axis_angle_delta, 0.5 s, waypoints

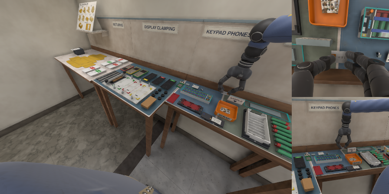R 883 -141 64, 1 2 -100, 11 99 3, 23, tips 0 -24 176, 15 22 178, -15 22 178. Camera 129 41 471, 64 41 -65, 53 -85 -1

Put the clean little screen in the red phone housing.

position: -13.4 13.8 1.2; rotation: 0.42 0.65 -0.64 0.9; gripper: 0.8; thumb: 0.0 1.0 -0.3; index: 0.0 -0.8 -0.3; middle: 0.0 -0.9 -0.3
